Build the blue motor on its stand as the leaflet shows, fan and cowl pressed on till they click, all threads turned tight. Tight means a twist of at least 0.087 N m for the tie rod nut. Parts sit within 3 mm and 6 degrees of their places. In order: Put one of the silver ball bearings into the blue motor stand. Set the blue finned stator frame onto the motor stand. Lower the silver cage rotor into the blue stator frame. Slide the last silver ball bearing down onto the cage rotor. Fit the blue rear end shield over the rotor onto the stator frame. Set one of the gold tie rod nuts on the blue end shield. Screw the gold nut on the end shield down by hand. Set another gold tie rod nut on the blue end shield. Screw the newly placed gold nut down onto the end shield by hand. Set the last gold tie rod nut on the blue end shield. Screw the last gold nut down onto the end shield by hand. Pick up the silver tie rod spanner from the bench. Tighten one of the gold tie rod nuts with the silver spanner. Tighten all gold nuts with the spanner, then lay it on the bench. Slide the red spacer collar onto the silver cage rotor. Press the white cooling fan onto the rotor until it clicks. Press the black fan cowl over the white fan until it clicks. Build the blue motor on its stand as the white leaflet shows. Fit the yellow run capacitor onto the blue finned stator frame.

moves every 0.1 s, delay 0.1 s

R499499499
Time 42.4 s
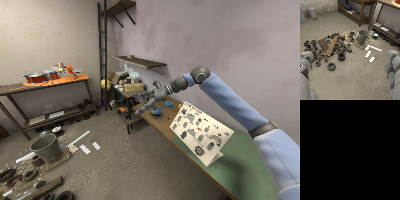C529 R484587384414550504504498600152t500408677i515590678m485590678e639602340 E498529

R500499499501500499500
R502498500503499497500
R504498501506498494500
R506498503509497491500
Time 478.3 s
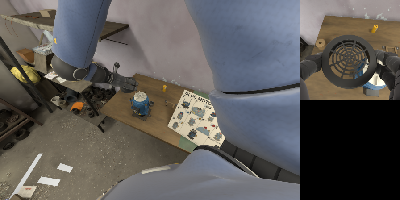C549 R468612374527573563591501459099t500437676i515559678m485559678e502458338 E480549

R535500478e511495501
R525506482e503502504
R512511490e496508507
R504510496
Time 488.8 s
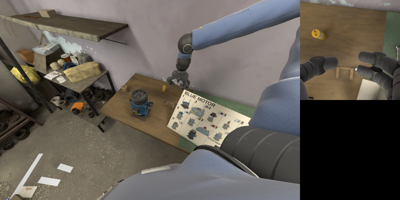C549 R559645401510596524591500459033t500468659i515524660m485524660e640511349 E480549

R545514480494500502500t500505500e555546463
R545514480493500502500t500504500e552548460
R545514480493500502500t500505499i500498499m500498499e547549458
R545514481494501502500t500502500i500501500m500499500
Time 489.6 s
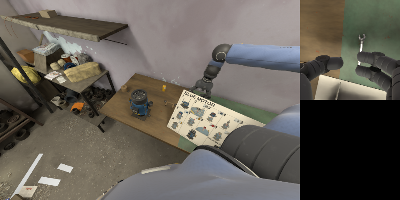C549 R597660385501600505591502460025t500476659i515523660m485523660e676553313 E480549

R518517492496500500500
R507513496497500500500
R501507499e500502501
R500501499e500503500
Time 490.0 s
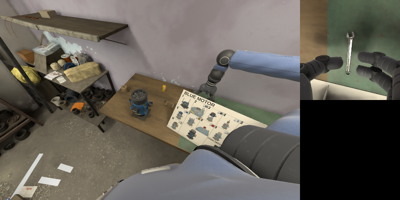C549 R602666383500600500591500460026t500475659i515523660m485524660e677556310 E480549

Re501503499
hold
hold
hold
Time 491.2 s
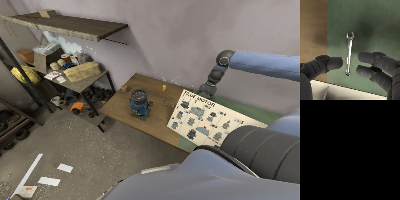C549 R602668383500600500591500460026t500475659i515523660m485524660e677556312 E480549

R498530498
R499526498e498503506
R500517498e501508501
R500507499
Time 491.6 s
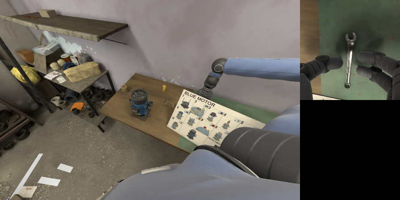C549 R602680382500600499591499460026t500475659i515523660m485524660e675555315 E480549

R499501499
hold
hold
hold
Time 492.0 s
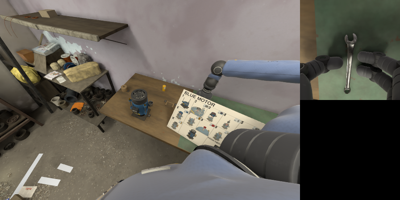C549 R602682383500600499591500460026t500475659i515523660m485524660e675555316 E480549

R500500499
R500501498
R499502498
R499498499
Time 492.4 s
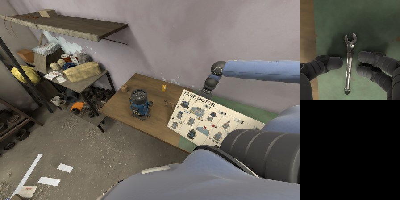C549 R602683383500600500591500459025t500476658i515523660m485524660e675555316 E480549

hold
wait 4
Rt500502500i500499501m500499501
Rt500505500i500496501m500496501
R499499498i500495500m500495500
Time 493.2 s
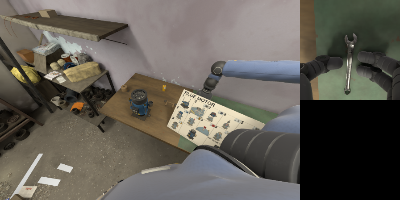C549 R602682383500600499591500459024t500476659i515523660m485523660e675555316 E480549

Rt500504500i500495500m500495500
Rt500503500i500495500m500495500
R500498498t500503500i500495500m500495500
Rt500503500i500495500m500495500
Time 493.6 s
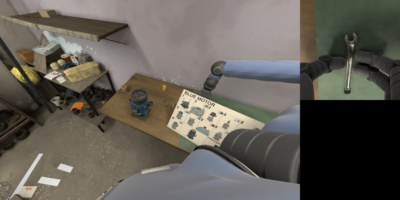C549 R602682382500600499591500460013t500481659i515517660m485517660e675555315 E480549

Rt500504500i500495500m500495500
R499499499t500504500i500495500m500495500
Rt500504500i500495500m500495500
Rt500499500i500499500m500495500
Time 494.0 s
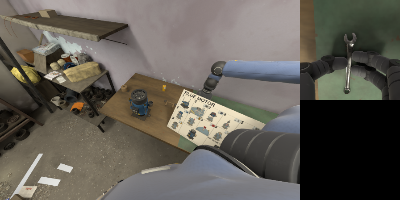C549 R602682382500600500591500459005t500485659i515513661m485512660e675555315 E480549

Rt500501498i500498498m500499499
Rt500503497i500497497m500499498
hold
Ri500497499m500498499
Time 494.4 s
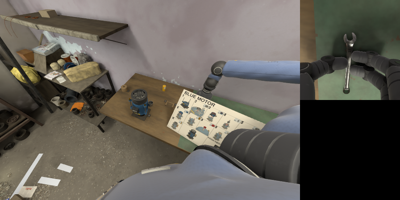C549 R602682382500600499591500459004t500485658i515512660m485510660e675555315 E480549

Rt500503499
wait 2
R499496499
R499494499
R500492499
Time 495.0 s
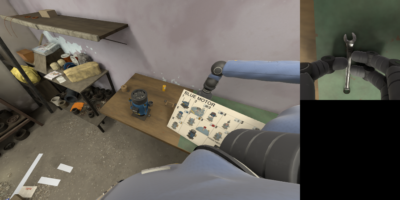C549 R602682382500600500591500459004t500485659i515512660m485510660e675555315 E480549

R500491498
hold
R499496499
hold
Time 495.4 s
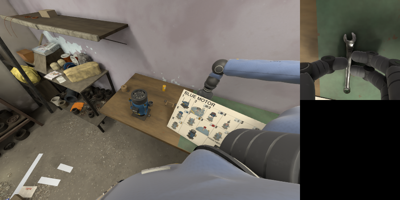C549 R602680382500600500591500459004t500485659i515512660m485510660e676556314 E480549

hold
R499490499
R498480499500499500500e503506494
R492471502500498500500
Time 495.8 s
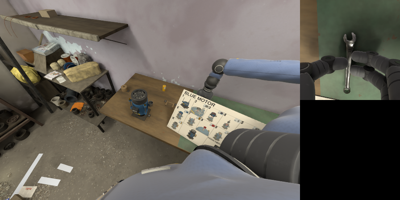C549 R602677382500600499591500460004t500485659i515512660m485510660e676557313 E480549

R483468507500496500500
R470471515500495499500
R459477522500495499500e476481542
R454481524500495500500
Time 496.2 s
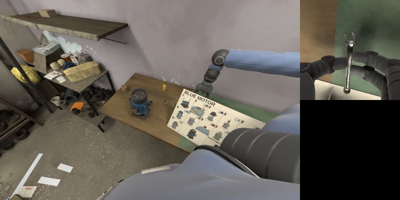C549 R592664388500600500594500465004t500485659i515512660m485510660e670549323 E480549

R449483526500494501500
R448483525500494500500
R452482521500495500500e465478540
R453479515500495501500e467475533
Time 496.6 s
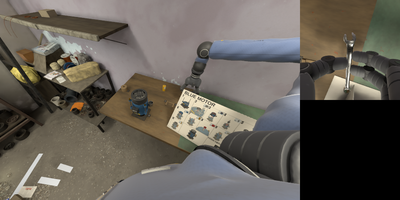C549 R572658398501600500596499473004t500485659i515512660m485510660e655541343 E480549

R452478508500495501500e468477529
R452476498500495500500e471482525
R453476490500495500500e474483521
R454476484501495501500e474485518
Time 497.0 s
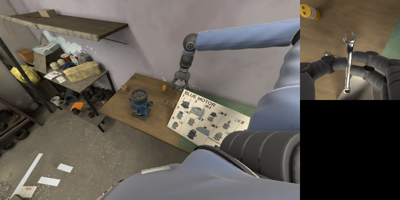C549 R552649400501600499598499480004t500485659i515512660m485510660e641530355 E480549

R455475481500495501500e475484516
R456475479500495500500e473483516
R455475479500495500500e472483516
R454475480499494501500e468474514
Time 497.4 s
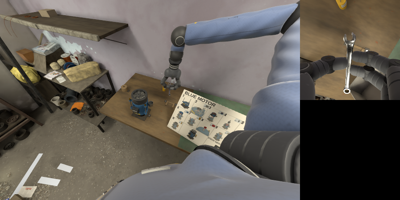C549 R532639393501600501599499488004t500485659i515512660m485510660e628522363 E480549

R456476479499494500500e466465511
R458475475500495500500e467471509
R461476470500495501500e473480507
R468477464499495501500
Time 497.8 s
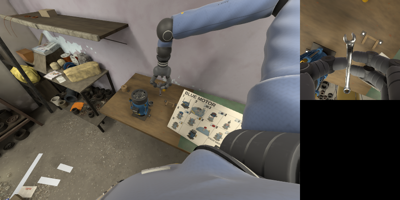C549 R514628383501600501600499496004t500485659i515512660m485510660e613508367 E480549

R475479458499495500500
R481482453499495500500
R484483450499495500500e489486499
R487484448499495501500e488484496
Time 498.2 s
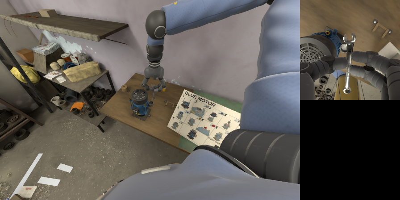C549 R503620365501600500600499504004t500485659i515512660m485510660e604501368 E480549

R487485449499495500500
R487493449499494500500
R487502452499493500500e476490504
R488507467498494500500e475472493
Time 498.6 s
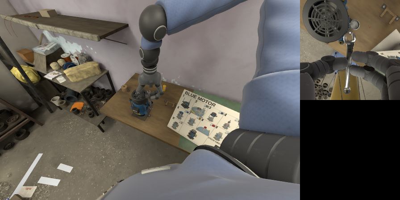C549 R498616343501600501599499512004t500485659i515512660m485510660e593493369 E480549

R492508484e476451478
R497506494499499500500e479441468
R502503500e481441461
R504501503e481448461
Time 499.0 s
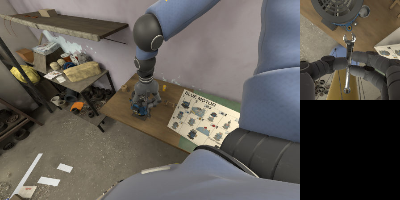C549 R495620337501600500599499517004t500485659i515512660m485510660e579468356 E480549

R502502501e479461469
R499505499e475470476
R499505499e472474477
R500503500e474475477
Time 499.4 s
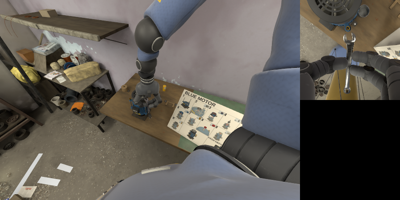C549 R496622338501600500599499517004t500485659i515512660m485510660e566452344 E480549

R500503499e483487487
R500504498500499500500e494499500
R500504498e500505506
R500504498e499505508
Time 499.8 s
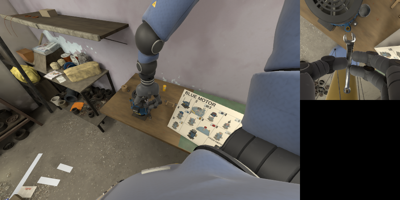C549 R497624338501600500598499517004t500485659i515512660m485510660e561449341 E480549

R499504498500499500500e498505507
R498505497
R498505497
R499504497
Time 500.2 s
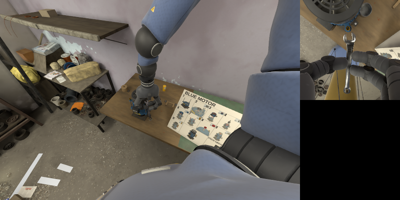C549 R496627338501600499598499518004t500485659i515512660m485510660e559451343 E480549

R500505498500499500500
R500516498500498500500
R500528498500498500500e491528530
R499523499501498501500e495525525
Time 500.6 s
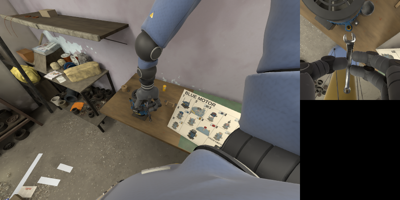C549 R496633337501600499598499520004t500485659i515512660m485510660e555458351 E480549

R499509499501499501500e501511511
Re503503502
hold
hold
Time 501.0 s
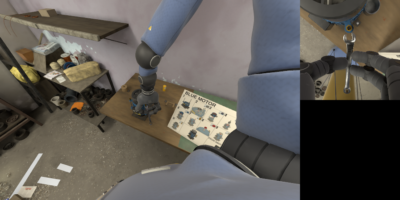C549 R496637337500600500598500521004t500485659i515512660m485510660e555460352 E480549

hold
hold
hold
R500499499
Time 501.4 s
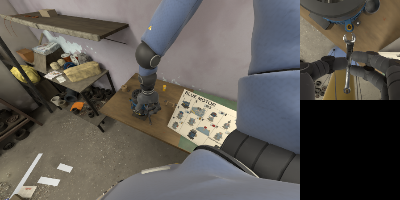C549 R496637337500600500598500521004t500485659i515512660m485510660e555460353 E480549

R500500499e508508508
R500502500e512513512
R499503501500501500500e512515513
R499502501e512515512
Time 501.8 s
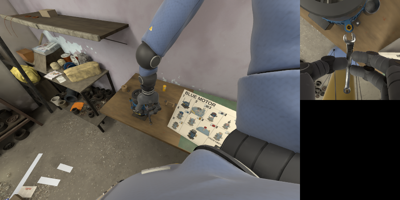C549 R497638338500600500598500521004t500485659i515512660m485510660e558464356 E480549

R499501501e512514511
R499502501e512515511
R499500501e513514510
R498499500e512513509
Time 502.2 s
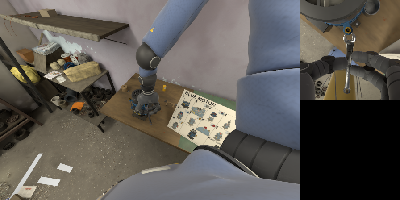C549 R496639339500600500598500521004t500485659i515512660m485510660e563469360 E480549

R498499500e512513509
Re512513508
R499498500e512512508
R498499500e512513508
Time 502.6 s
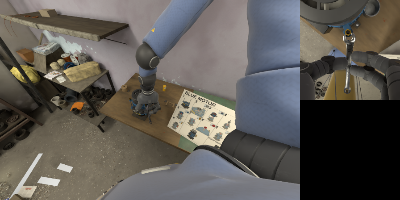C549 R496639339500600500598500521004t500485659i515511660m485510660e567474364 E480549

R499499501e512513508
R498499501e511513507
R498499501e511513507
R497499502e511514507
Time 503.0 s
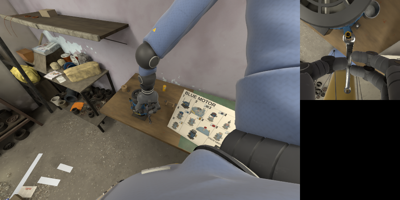C549 R496639340500600500598500521004t500485659i515511660m485510660e570479366 E480549

R497498503e511514508
R497499502e509512507
Re506508504
R500498498e502499499
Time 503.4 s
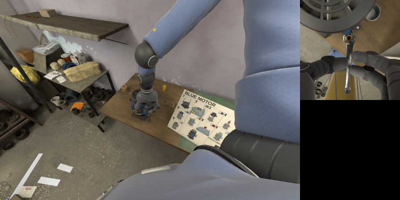C549 R495639341500600500598500520004t500485659i515511660m485511660e572483369 E480549

R500498498e501497498
hold
hold
hold
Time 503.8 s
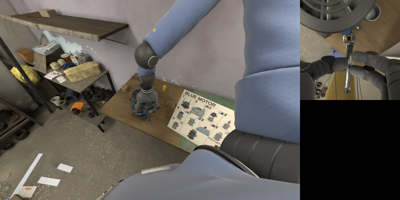C549 R495639341500600500598500520004t500485659i515511660m485511660e572482368 E480549

hold
R498499498500504500500e505508504
R496499498500508500500e506513506
R495499498500510500500e506514507
R496499498500509500500e506513506
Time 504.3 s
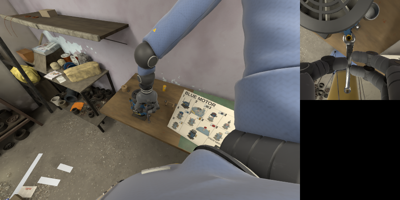C549 R494639341500600500599500513004t500485659i515511660m485511660e573485370 E480549

R497499498500505500500e505509505
Rm500496497
hold
hold
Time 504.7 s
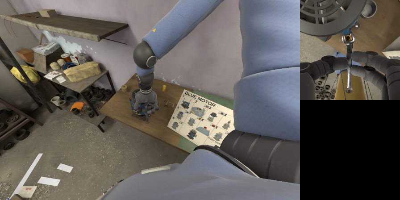C549 R493640341500600500600500506004t500485659i515511660m485512660e573487371 E480549

R496499498501502500500e503507503
R495499498501504500500e503512506
R494499498500505500500e505513507
R494499498500505500500e505513506
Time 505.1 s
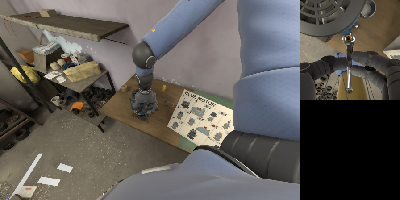C549 R493640341500600500600500501004t500486659i515512660m485513660e573490373 E480549

Re505509504
Rm500495498
hold
hold
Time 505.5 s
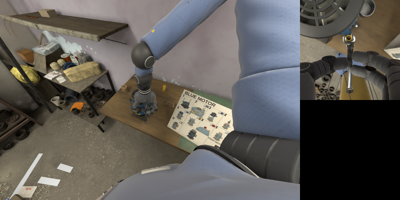C549 R492640340500600500600500499004t500486659i515513660m485513661e574492374 E480549

hold
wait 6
R499498499500496500500
R501498499500492500500
R502499499500490500500
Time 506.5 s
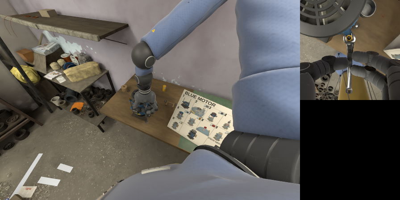C549 R493639341500600500600500504004t500486659i515512660m485512660e575492373 E480549

R502499500500490500500
hold
R500499499500498500500
hold
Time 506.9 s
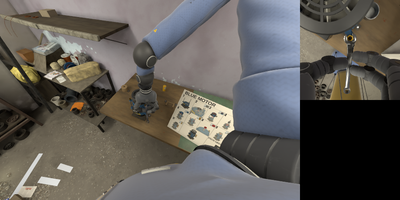C549 R494639341500600500599500513004t500485659i515512660m485511660e576493374 E480549

hold
R499499498
R500499497
hold
R500499496
R501498495
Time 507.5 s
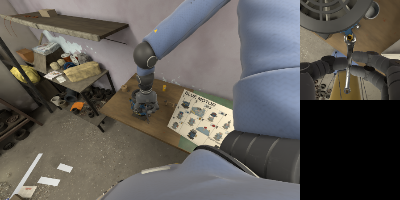C549 R494639340500600500599500513004t500485659i515512660m485511660e576493373 E480549

R501498495
R501499494
R501499494
R501499494
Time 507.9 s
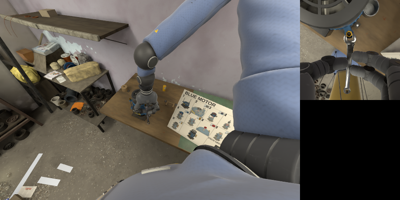C549 R495639338500600500599500513004t500485659i515512660m485511660e576493373 E480549

R501499494
R501499494
Rt500503498m500498499
hold
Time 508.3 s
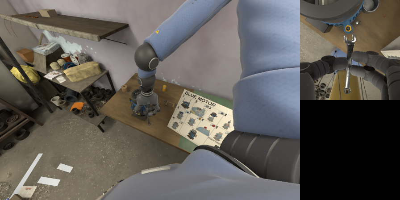C549 R495639337500600500599500513004t500485659i515512660m485511660e576493373 E480549

hold
hold
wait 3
R500497498e503496497
R499495498e503493496
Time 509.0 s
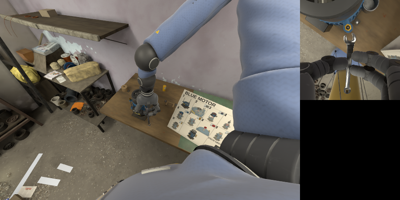C549 R495639337500600500599500513004t500485659i515512660m485511660e576492373 E480549

R499494499e504495496
R499494498e502492495
R496496495499499500500e483469484
R495496493e464443468
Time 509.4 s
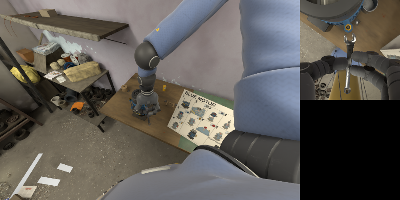C549 R495638336500600500599500514004t500485659i515512660m485511660e572483369 E480549

R498494496500500499500e456433456
R502489502500501499500e461435449
R503475505500503500500e484446450
R502461504500504501500e512458455
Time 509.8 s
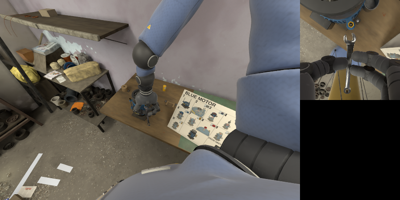C549 R495634337501600500599499513004t500485659i515512660m485511660e556455348 E480549

R503455505500504501500e537474467
R504455511500505500500e557497487
R507470526500505500500e564524514
R510490542500506500500e559545534
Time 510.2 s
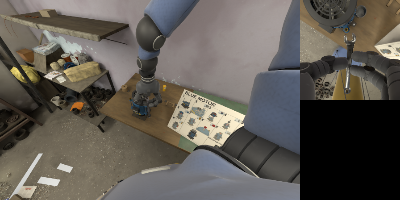C549 R497616341500600500600500506004t500485659i515512660m485511660e577452342 E480549

R511506550500506499500e550557542
R511514550500505499500e543563541
R513516548501504499500e540565537
R515515547502505499500e537564532
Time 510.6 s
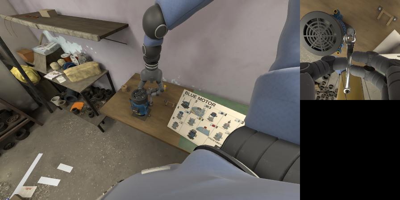C549 R502618362500600499600500498004t500485659i515512660m485511660e597477357 E480549

R519517544502505499500e538566527
R524520541501505499500e536560519
R532523535501505499500
R538524529501505499500
